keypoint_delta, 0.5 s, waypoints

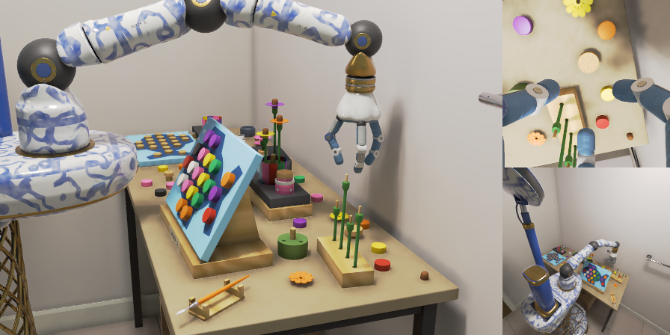R 217 364 1190, -1 100 1, 86 2 -51, 53, tips 0 -35 147, 30 17 146, -30 17 147. Base. Camera 535, 0 30 95, 100 1 0

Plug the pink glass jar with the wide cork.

R500594497499501504506500498t500500500i500500500m500500500 B500500500
